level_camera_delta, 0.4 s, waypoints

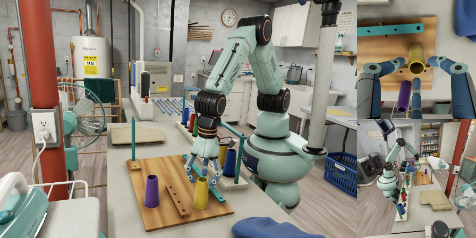R 103 408 687, 0 100 1, -24 1 -97, 52, tips 0 -34 146, 30 17 146, -29 17 147. Base. Camera 525, 2 29 96, 100 -5 0

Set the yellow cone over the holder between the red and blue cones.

R501525499500500500484t500508500i493497500m509495500 B500500500
